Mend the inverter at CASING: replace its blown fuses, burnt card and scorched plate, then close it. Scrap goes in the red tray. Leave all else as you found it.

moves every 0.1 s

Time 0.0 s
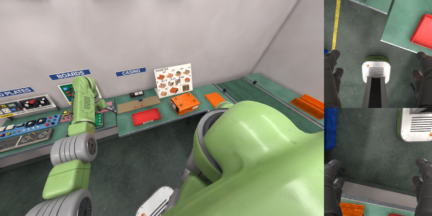C548 R570662330500600500420500440126t518426647i518574647m482574647r482426647e529624270 L405646358500600500580500560126t518574647i518426647m482426647r482574647e428595285 E463548

R500499498 L500499498
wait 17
R499499500 L499499497t500499500i500501500m500501500r500499500
R495499506500502500500t500506500i500494500m500494500r500506500 L497501490500501500500t500494500i500506500m500506500r500494500
R490498515500505500500t500512500i500489500m500489500r500511500 L493504481500502500500t500488500i500512500m500512500r500488500
R481496531500509500500t500511500i500489500m500489500r500511500 L486508468500504500500t500489500i500511500m500511500r500488500
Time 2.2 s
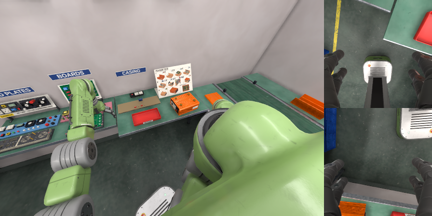C548 R567661335500600499417500444114t518435647i518565647m482565647r482435647e530624271 L403647353500600500581500558113t518565647i518435647m482435647r482565647e427598282 E463548

R472494544501512500500t500509499i500490499m500490499r500510499 L480511455500505500500t500491500i500511500m500511500r500489500
R462493551501514500500t500506500i500489500m500489500r500511500 L477513448500506500500t500494500i500511500m500511500r500489500
R454494552501515500500t500505500i500489500m500489500r500511500 L476513446500506500500t500495500i500511500m500511500r500489500
R448495548501515500500t500505500i500488500m500488500r500512500 L476514445499506499500t500495500i500511500m500511500r500489500
R443495542501515500500t500507500i500489500m500489500r500511500 L477514446499507499500t500493500i500511500m500511500r500489500
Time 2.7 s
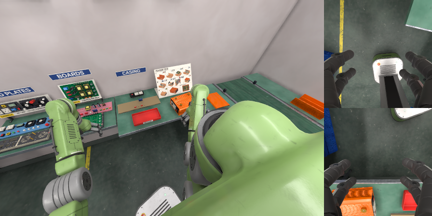C548 R544659362501600499405500468087t518446647i518548647m482548647r482452647e533624290 L391654325500600501587499549087t518554647i518452647m482452647r482548647e425613261 E463548

R438496534502515501500t500508500i500496500m500496500r500504500 L478512450499506500500t500492500i500504500m500504500r500496500
R434497527502515501500t500508500i500495500m500495500r500505500 L481511457499505500500t500491500i500504500m500504500r500495500
R431498518501516501500t500509500i500496500m500496500r500504500 L487508469499504500500t500491500i500504500m500504500
R429499509501516501500t500501500i500492499m500492499r500508499 L492505481t500499500i500509499m500509499r500492499
R430500500501515501500t500517498i500470494m500470494r500530494 L496502491t500484498i500531494m500531494r500470494
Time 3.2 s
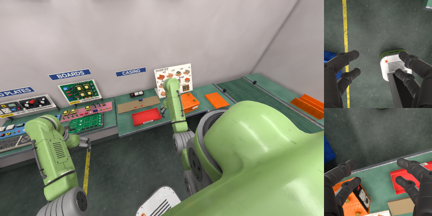C548 R508659374501600499400501496066t518456647i518538646m482538646r482462646e523623303 L383659309500600501590500543066t518544647i518462646m482462646r482538646e425618247 E463548

R432499492501515501500t500502500i500501500m500501500r500499500 L499501497499500500500t500498500i500499500m500499500r500501500
R435499482501515501500t500501500i500508501m500508501r500492501 Li500492501m500492501r500508501
R437499474501515501500t500495500 L501499498t500505500i500485502m500485502
R441499466501516501500t500498500
R446499460500516501500
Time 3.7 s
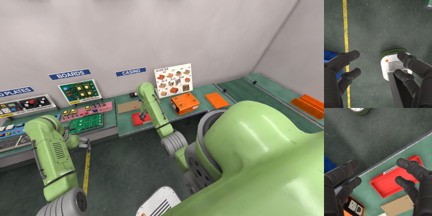C548 R474659362501600500403501525065t518459646i518540647m482540647r482460647e512624301 L383659308500600500590500543065t518541646i518460647m482460647r482540647e426618247 E463548

R453499454500515502500
R459499451500515502500
R465500448500515501500
R470500447499515501500
R476499452499514501500
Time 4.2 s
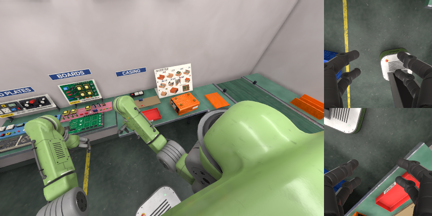C548 R453659336500600501414500551066t518459647i518541647m482541647r482459646e508624289 L383659308500600500590500543065t518541646i518460647m482460647r482541647e425618247 E463548

R482499461499511501500
R489500473499508500500
R495500484499505500500
R498500493
hold
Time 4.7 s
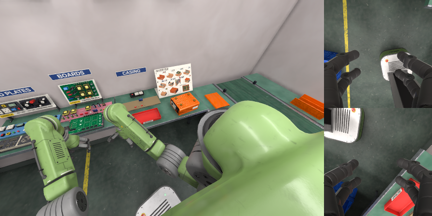C548 R448659325500600500420500560066t518459647i518541647m482541647r482459646e508624285 L383659308500600500590500543065t518541646i518460647m482460647r482541647e425618247 E463548

R501499499
hold
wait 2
Re503492498 L501499499e503476496
R502499499 Le503475495
L502498498
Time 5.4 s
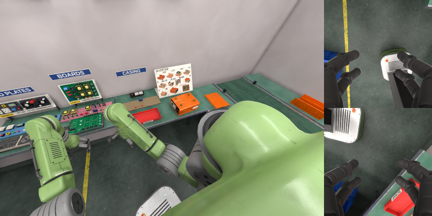C548 R448659325500600500420500560066t518459647i518541647m482541647r482459646e508624285 L383659308500600500590500543065t518541646i518460647m482460647r482541647e426612246 E463548

hold
hold
hold
B501498499
B503493495
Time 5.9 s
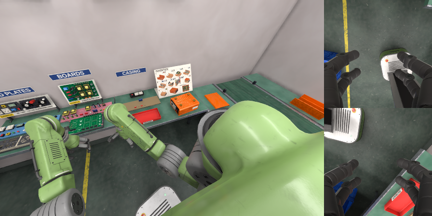C548 R449659325500600500420500560066t518459647i518541647m482541647r482459646e508624285 L384659308500600501590500543065t518541646i518460647m482459647r482541647e427612246 E463548

B507486490
B511478484
B514470479
B517462474
B520456470
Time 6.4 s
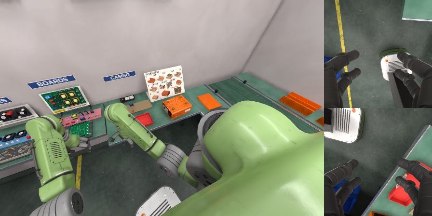C548 R449659326500600500420500560066t518459647i518541647m482541647r482459646e507624283 L384659309500600501590500543065t518541646i518459647m482459647r482541647e426612244 E463548

B522451467
L502499499 B524447464
B526443460
B527440458
B527437457
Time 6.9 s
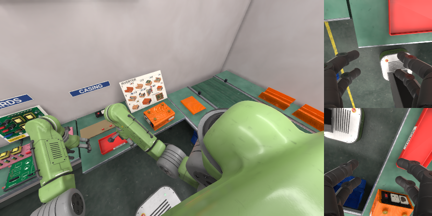C548 R449659325500600500420500560066t518459647i518541647m482541647r482459646e506624282 L384659308500600500590500543065t518541646i518459647m482459647r482541647e425612241 E463548

B528436456
B528436456
B528437456
B527438457
B526442460
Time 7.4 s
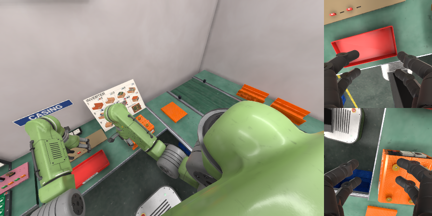C548 R449659325500600500420500560066t518459647i518541647m482541647r482459646e506624281 L384659308500600500590500543065t518541646i518459647m482459647r482541647e425612240 E463548

B524446463
B522451466
B520455469
B518461473
B515468477
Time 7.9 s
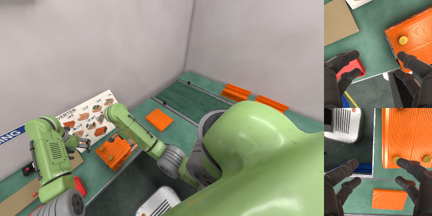C548 R448659325500600500420500560066t518459647i518541647m482541647r482459646e506624282 L383659308500600500590500543065t518541646i518459647m482459647r482541647e425612242 E463548

B512476483
B508483488
B504491494
hold
hold
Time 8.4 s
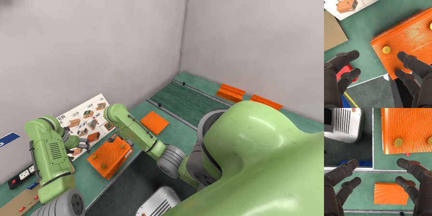C548 R448659324500600500420500560066t518459647i518541647m482541647r482459646e508624284 L383659308500600500590500543065t518541646i518459647m482459647r482541647e426612245 E463548

hold
hold
hold
hold
hold
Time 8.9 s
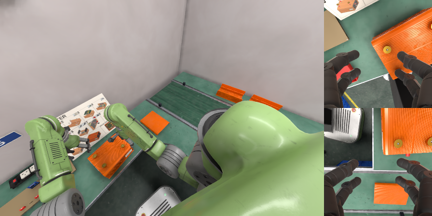C548 R448659325500600500420500560066t518459647i518541647m482541647r482459646e508624284 L383659308500600500590500543065t518541646i518459647m482459647r482541647e426612245 E463548

hold
hold
hold
R501501499 L501501499
R501508500e499508501 L501508500e499508501
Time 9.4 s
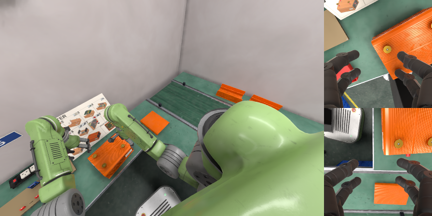C548 R449659325500600500420500560066t518459647i518541647m482541647r482459646e508624285 L383659308500600501590500543065t518541646i518459647m482459647r482541647e427612246 E463548

R501516500e499516501 L501516500e499516501
R501521500e499522501 L501521499e499521501
R501521500e499522501 L500521499e499522501
R501518499e499519501 L501518499e499520501
R501511499e499512501 L501510499e499512501
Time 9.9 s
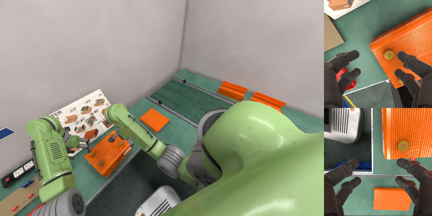C548 R449659325500600500420500560066t518459647i518541647m482541647r482459646e508624284 L384659308500600500590500543065t518541646i518459647m482459647r482541647e427612246 E463548

hold
R501499499
hold
hold
hold
E508501
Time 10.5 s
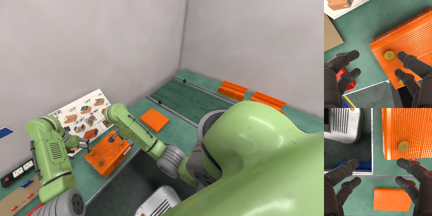C548 R449659325500600500420500560066t518459647i518541647m482541647r482459646e508624285 L384659308500600500590500543065t518541646i518459647m482459647r482541647e426612246 E463548

E531503
E564506
E596508
E617510
E622511
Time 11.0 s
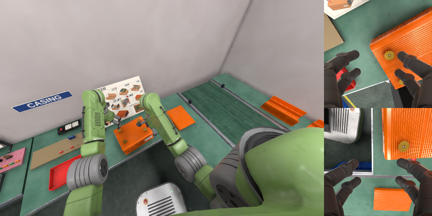C550 R491658337500600500451500587066t518459647i518541647m482541647r482459646e529624276 L425658348500600500600500502065t518541646i518459647m482459647r482541647e439612273 E487550

E609510
E581508
hold
hold
hold
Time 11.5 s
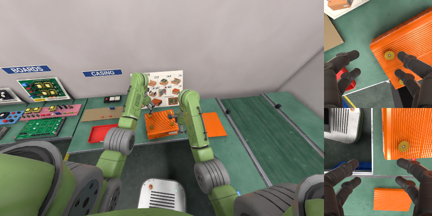C552 R528658333500600500484500599066t518459647i518541647m482541647r482459646e542623262 L469658366500600500595500468065t518541646i518459647m482459647r482541647e457611291 E507552

hold
hold
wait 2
R498501501500506500500t500505500i500495500m500495500r500505500 L501500497500502500500t500495500i500504500m500504500r500496500
R496502504500512500500t500510500i500490500m500490500r500510500 L502502495500504500500t500490500i500510500m500510500r500490500
R495502505500514500500t500512500i500488500m500488500r500512500 L502502495500505500500t500488500i500512500m500512500r500488500
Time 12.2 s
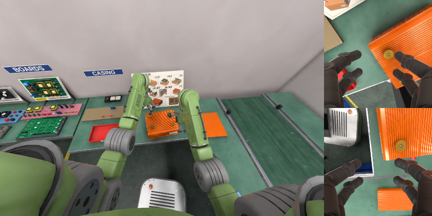C552 R527658334500600500496500600052t518466647i518535647m482535647r482465647e542623264 L470659365500600500593500464052t518534646i518465647m482465647r482535647e457611290 E507552

R495502505500514500500t500512500i500488500m500488500r500512500e498498505 L502502495500506500500t500488500i500512500m500512500r500488500e500501499
R496502505500514500500t500512500i500488500m500488500r500512500e498498505 L502502495500506500500t500488500i500512500m500512500r500488500
R496501505501514500500t500512500i500488500m500488500r500512500e498500506 L503502495500505500500t500488500i500512500m500512500r500488500
R496503504501513500500e498501506 L503502495500505500500t500493500
R496502505501513500500t500511496i500484494m500484494r500516494e498498505 L502502495500505500500t500489496i500517494m500517494r500483494e500502499
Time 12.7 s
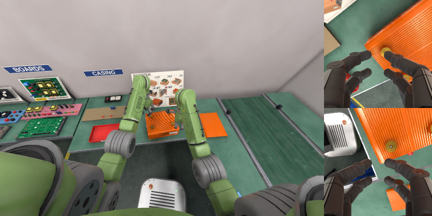C552 R525660337500600500522500598019t518483646i518518647m482518647r482482646e541623266 L471660363500600500589500454019t518517646i518482647m482482647r482518647e457612289 E507552

R495502505500514500500t500502500i500498500m500498500r500502500e498498505 L502502495500505500500t500499500i500502500m500502500r500498500e500501496
R495502504500514500500t500503499i500495499m500495499r500505499e498502507 L502502494500506500500t500497500i500505499m500505499r500495499
R496502505501514500500t500516493i500477489m500477489r500523489e498504507 L502503494500506500500t500484493i500523489m500523489r500477489
R496502505501514500500t500500501i500501501m500501501r500499501 L502503495500505500500t500501501i500499501m500499501r500501501
R496502505500514500500t500505498i500492497m500492497r500508497 L502501496500505500500t500505503
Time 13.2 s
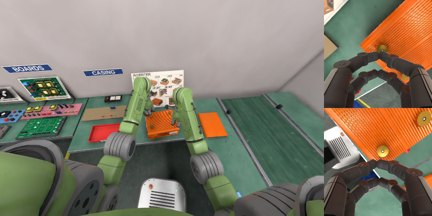C552 R522661341501600500547500588000t518491644i518507643m482508644r482492644e539623269 L472661361500600500584500446001t518510645i518493644m482492644r482508644e457613286 E507552

R496502504500514500500t500493503i500509504m500508504r500492504 L502502495500505500500
R496502504501513501500 L503503495500505500500t500502501
R496502504501512501500 L503502495500505500500
R498501502500508500500t500498501
R499499500 L500500498500501500500
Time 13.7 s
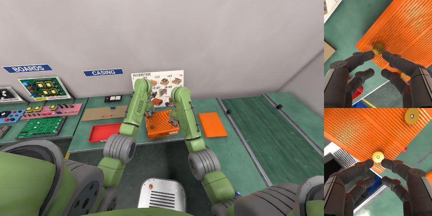C552 R520662343500600500564500577012t518485647i518514646m482514647r482486647e538625272 L473662359500600500580500439012t518514647i518486646m482486646r482514646e457613285 E507552

hold
hold
R495506503500495500500 L505505504500503500500
R491512507500490500500 L508511508500507500500
R492513507500491500500 L507513508500506500500
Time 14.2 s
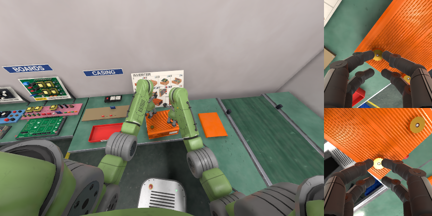C552 R518666345500600499556500583012t518485647i518514646m482514647r482486647e537626275 L475666362500600499575500434012t518514647i518486646m482486646r482514646e458614287 E507552

R495513504501495500500 L505512505501504500500
R498512501 L502512501
R500510499501499500500 L500510499
R500506498 L500506498
hold
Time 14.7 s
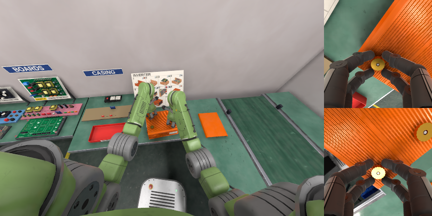C552 R517671346501600500554499584012t518485647i518514646m482514647r482486647e537630275 L476671362500600500574500433012t518514647i518486646m482486646r482514646e459617287 E507552

hold
hold
hold
Rt500503500i500498500m500497500r500503500 Lt500497500i500502500m500502500r500498500
Rt500505500i500496500m500495500r500505500 Lt500495500i500504500m500504500r500496500
Rt500505500m500495500r500505500 Lt500495500i500504500m500504500
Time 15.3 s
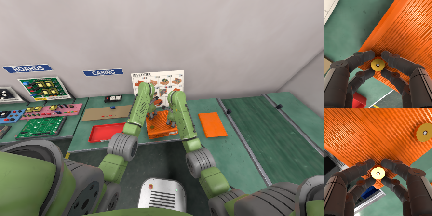C552 R517671346500600500554499584008t518488647i518512646m482512647r482488647e537630274 L476671362500600500574500433008t518511647i518487646m482487646r482513646e459617287 E507552

Rt500505500i500496500m500495500r500505500 Lt500495500i500504500m500504500r500496500
Rt500505500i500496500m500495500r500505500 Lt500495500i500504500m500504500r500496500
Rt500505500i500496501m500495500r500505500 Lt500496500i500504500m500504500r500496500
R501499499500498500500i500496501 L500499499500498500500t500497500i500505500m500505500r500496500
R500499499500489500500t500503499i500497499m500495498r500505498 L500499499500489500500t500497499i500503499m500503499r500498499
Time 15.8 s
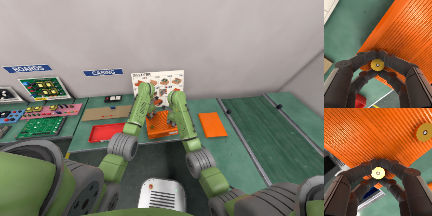C552 R517671346500600500553500585000t518494647i518508648m482507648r482493648e537630274 L476671362500600500575500433000t518506647i518492647m482493647r482507647e459617287 E507552

R500500499500477500500t500507497i500490495m500489495r500511495 L500499499500477500500t500492497i500509496m500509496r500491496
R500500499500463500500t500509496i500488494m500486494r500514494 L500499499500463500500t500491496i500512495m500511495r500489495
R500499499500452500500t500510495i500487494m500486493r500515493 L500499499500452500500t500490495i500512494m500511494r500489495
R500499499500447500500t500511495i500485493m500485493r500517492 L500500499500447500500t500489494i500514493m500514493r500487494
R500499499500446500500t500512494i500483491m500483491r500519490 L499500499500446500500t500488494i500516492m500516492r500485493
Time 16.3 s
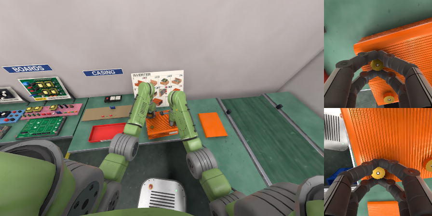C552 R517671346500600500484500599000t519496647i518507647m482505647r482494647e537627274 L476671362500600500600500499000t519504647i518493646m482494646r482505646e459620288 E507552

R500499499500446500500t500513493i500481490m500480489r500521489 L499499499500446500500t500486493i500519490m500518491r500483491
R500499499500446500500t500512494i500482491m500481491r500520490 L500499499500446500500t500485492i500520489m500520490r500481490
R500499499500446500500t500514493i500479489m500479489r500523488 L500499498500446500500t500483491i500522488m500522488r500479489
R500499499500446500500 L500499498500446500500
R500499499500446500500t500513493i500481490m500481489r500521489 L500499499500446500500i500522488
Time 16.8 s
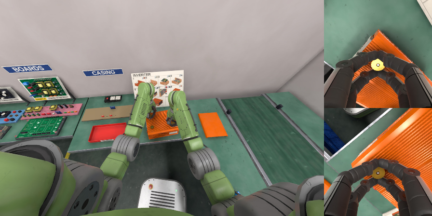C552 R517671346500600500407500538000t519496646i518507647m482504647r482494647e537623273 L476671362500600500553500585000t519504647i518494646m482494646r482505646e459625289 E507552

R500499499500446500500 L500499499500446500500
R500499499500446500500 L500499499500446500500
R500499499500446500500i500480489m500480489r500522488 L500499499500446500500
R500499499500446500500 L500499499500446500500
R500499499501445500500 L500499499500446500500
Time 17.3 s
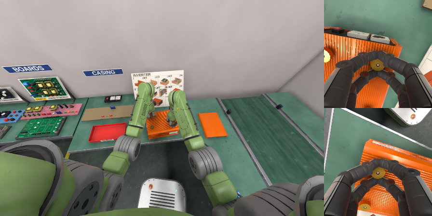C552 R517671346500600500419500441000t519497646i518507647m482504647r482494647e538619272 L476671363500600500455500590000t519504647i518494646m482494646r482505646e459629290 E507552

R500499499501446500500 L500500498500446500500
R500499499500446500500i500479489 L500499498500446500500
R500499499500446500500e500483500 L500499499500446500500e500502503
R500499499500446500500 L500499499500445500500
R500499499501446500500e500496500 L500499499500446499500
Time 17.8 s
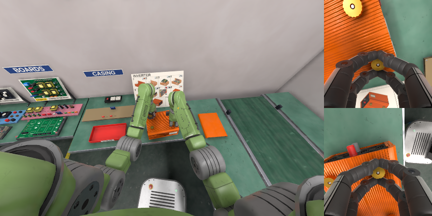C552 R517673346500600499508499400000t519497646i518507647m482504647r482494647e538614272 L476672362500600500400500509000t519504646i518494646m482494646r482505646e459634290 E507552

R500499499501446500500 L500500499500446499500
R500499499500446500500t500513493r500523488 L500499499500446500500
R500499499500446500500 L500499499499446500500t499484491
R500499499500446500500 L499499498500446500500
R500499499500446500500 L499499498500446500500
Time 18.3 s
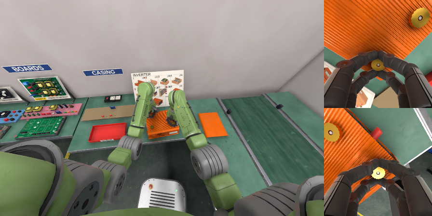C552 R517671346500600500589500455000t519497646i518507647m482504647r482494647e538610272 L476670362500600500440500420000t519504646i518494646m482494646r482504646e460636292 E507552

R500499499501445500500 L500499499500446500500
R500499499501447500500i500480489r500522488 L500499499500448500500r500480489
R500499499500455500500t500508496i500486493m500487493r500515492 L500499498500455500500t500490494i500515492m500515492r500487492
R500499499500464500500t499497499i500498498m500500498r500502497 L500499498500464500500t500502498i500502497m500502497r500500498
R500499499500477500500t500490500i500506500m500509500r500493499 L500499498500477500500t500509500i500493500m500493500r500509501
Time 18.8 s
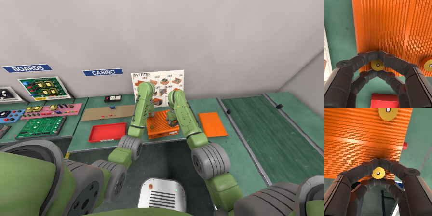C552 R517670346500600500591500540000t519495646i518507646m482505646r482493647e538606271 L476670362500600500524500403000t519505646i518494646m482493646r482505645e460636292 E507552

R500499499500490500500t500490500i500507500m500510500r500493500e500526502 L500499498500490500500t500509501i500492501m500492501r500509502e499489497
R500499499500507500500 L500499499500507500500m500494501r500508502
R500500498500522500500r500496500 L500499499501522500500i500496501
R500500498500538500500r500498500 L500500499501538500500
R500500499500550500500 L500499499500549500500
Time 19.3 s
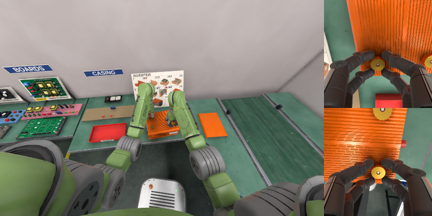C552 R517672346500600500598500518013t519485646i518514646m482514646r482486646e538616272 L476672362500600500501500400012t519514647i518486646m482486646r482514647e459633291 E507552

R500500499500554500500 L500499499500554500500
R501499499501555500500 L500499499500555500500
R500499499500555500500 L500499499500555500500
R500499499500555500500 L500499499500555500500
R500499499500555500500 L500500499500555500500
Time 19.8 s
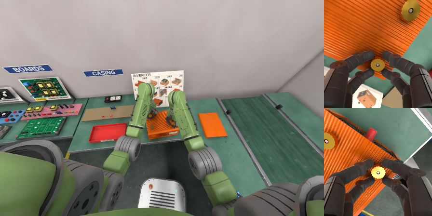C552 R517672346500600500566500425013t519485646i518514646m482515646r482486646e537621273 L476672362500600500415500448012t519514647i518486647m482486646r482514647e459630290 E507552

R500500499500555500500 L500499499500555500500
R500500499500555500500 L500499499500555500500
R501499499500555500500 L500499499500555500500
R500499499500554500500 L500499498500555500500
R500499499500554500500 L501499499501555500500
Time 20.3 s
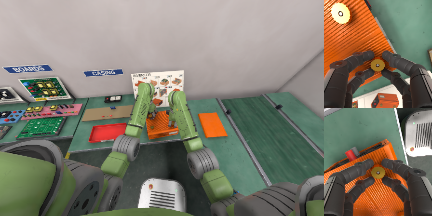C552 R517672346500600500469500405013t519485646i518514646m482515646r482486646e537626273 L476672362500600500412500547012t519514647i518486647m482486646r482514647e459626289 E507552

R500500499500555500500 L501499499501555500500
R500499499500555500500 L500500498500555500500
R500499499500555500500 L500499499500555501500
R500499499500555500500 L500499499500554500500
R501500499500555500500 L500499499500555500500
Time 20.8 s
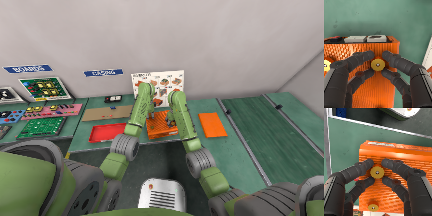C552 R517672346500600500402500478013t519485646i518514646m482515646r482486646e537631275 L476671362500600500495500600012t519514647i518486647m482486646r482514647e459621288 E507552

R501500499500555500500 L500499499501555500500
R500499498500555500500 L501499499501555500500
R500499499500555500500 L500499498500555500500
R500500499500555500500 L500499498500555500500
R500499499500555500500 L500500499500555500500
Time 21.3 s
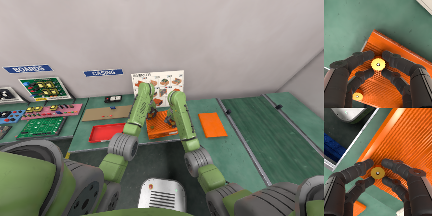C552 R517672346500600500432500573013t519485646i518514646m482515646r482486646e536635276 L476671362500600500584500555012t519514647i518486647m482486646r482514647e459617287 E507552

R500499499500555500500 L500500499500555500500
R501499499500555500500t500502500i500497500m500498500r500502500 L500499499501555500500t500496500i500503500m500502500r500497500
R501499499501555500500t500504500i500495500m500495500r500505500 L500499499501555500500t500494500i500505500m500504500r500494500e500487500
R500499499501553500500t500504500 L500499499500553500500t500494500i500505500m500504500
R500499498500543500500t500504500i500495500m500495500r500505500 L500499499500543500500t500494500i500505500m500505500r500494500
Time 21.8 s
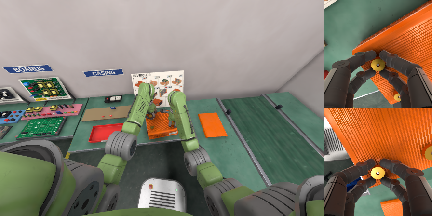C552 R517672346500600500528500596006t519489646i518510647m482511647r482489647e536637277 L476672362500600500590500456003t519509647i518489647m482489646r482510647e459612287 E507552

R500500498500530500500t500504500i500495500m500495500r500505500 L500499499500530500500t500495500i500505500m500505500r500494500
R500499499500516500500t500504500i500495500m500495500r500505500 L500499499500516500500i500505500m500505500
Rt500504500i500496500m500495500r500504500 L500499499500506500500i500502499m500501500r500498499
R500499499500501500500t500501500i500497499m500497499r500503499 Lt499494497i500508496m500507497r500491496
Rt500507497i500489495m500489495r500511495e501493497 Lt499489495i500514493m500513494r500485493
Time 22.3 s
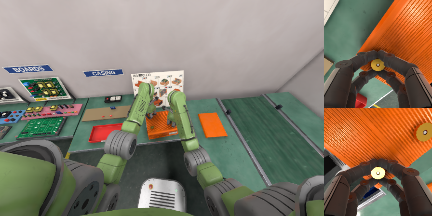C552 R517672346500600500554500584000t519493647i518507647m482507647r482493647e536637277 L476672363500600500573500432000t519505647i518492647m482493647r482506647e458610287 E507552

Rt500504498i500493497m500493497r500507497e501493497 Li500514494m500513494
Lt500489494i500516493m500514493r500485492
R500499499501498501500 L500499499500498500500t500487494i500517492m500516492r500483491
R500499499501489501500 L500499499500488500500
R500499499500477500500 L500499499500477500500
